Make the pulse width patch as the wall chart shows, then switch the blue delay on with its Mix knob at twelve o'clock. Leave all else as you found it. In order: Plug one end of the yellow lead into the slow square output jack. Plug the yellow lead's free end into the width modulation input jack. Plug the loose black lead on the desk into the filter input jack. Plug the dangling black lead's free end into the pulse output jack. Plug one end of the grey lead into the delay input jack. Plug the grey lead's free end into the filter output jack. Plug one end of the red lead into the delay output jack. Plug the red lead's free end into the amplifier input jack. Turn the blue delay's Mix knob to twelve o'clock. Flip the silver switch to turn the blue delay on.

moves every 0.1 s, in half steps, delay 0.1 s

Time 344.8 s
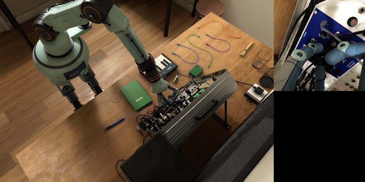C560 R535746372546571446546429446009t500500647i517509608m484510608e458630421

R507490491
R506486493
R506486493
R507484491t500504498i499501501
R507484491t500507497
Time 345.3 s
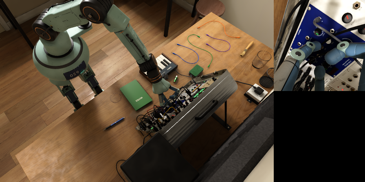C560 R536743370546571446546429446014t500494650i517509608m484510608e458629421

R506486493t500508496
Rt500512494
Rt500514492
Rt500512494i500501500
Rt500513493
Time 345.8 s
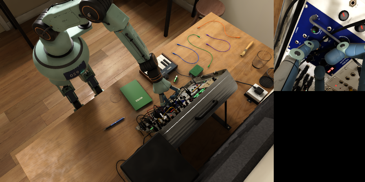C560 R536742370546571447547430446014t500493650i516510609m484510608e457628421

Rt500514492
Rt500515492
R501500498t500515491
R495506503t500516491i501500499
R489506511t500516491
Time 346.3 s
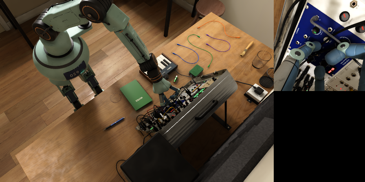C560 R536743371546571447546430446011t500498647i516510608m484510608e458629421

R484500518t500514492
R476488527i500499500
R467478536t500502499
R464470540t500492505
R462468539t500490506
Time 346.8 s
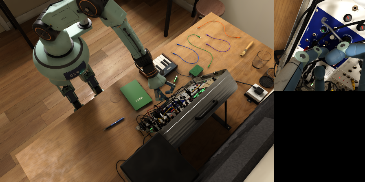C560 R529739379546570446546429447016t500509641i517509608m484510608e454622425

R451464534t500490506
R438458528
R429454524
R426452521
R421448522
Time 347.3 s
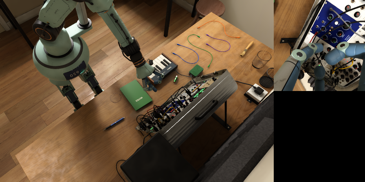C560 R512727387547570446546429447009t500500647i517509608m484510608e441607430

R421448522
R426452521
R431456518
R446466514
R464478509
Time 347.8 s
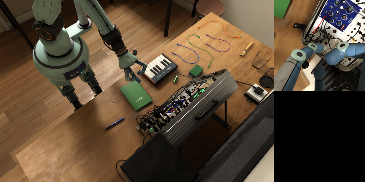C560 R493715392547570446546429447009t500500647i517509608m484510608e422595435

R482488505
hold
hold
hold
hold
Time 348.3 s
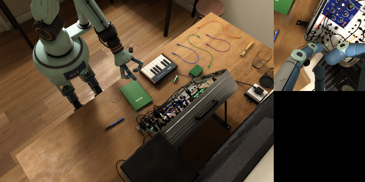C560 R490713393546571446546429446009t500500647i517509608m484510608e419594436

Rt500492503i502501508m498501508
Rt500468508i513508528m486507527
Rt500444506i536521538m464520538
Rt500436499i550529529m450529529
Rt500447492i539523513m461523513
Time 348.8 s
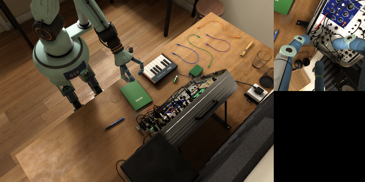C560 R490713393546571446546429446089t500449655i547527646m454527646e419594436

Ri525514500m475514500
Ri510506499
hold
Ri501501500
hold
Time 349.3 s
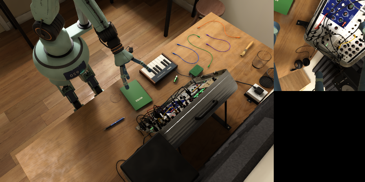C560 R490713393546571446546429446142t500418647i572541647m429541646e419594436

hold
hold
hold
hold
hold
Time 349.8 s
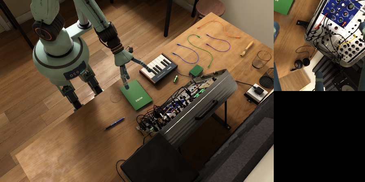C560 R490713393546571446546429446142t500418646i571541647m429541646e419594436

hold
hold
hold
hold
hold
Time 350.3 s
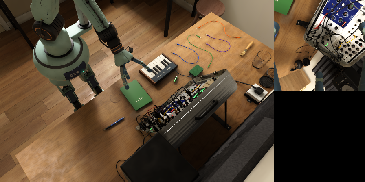C560 R490713393546571446546429446142t500418646i571541647m429541646e419594436

hold
hold
hold
hold
hold
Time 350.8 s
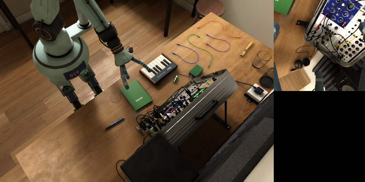C560 R490713393546571446546429446142t500418646i571541647m429541646e419594436

done
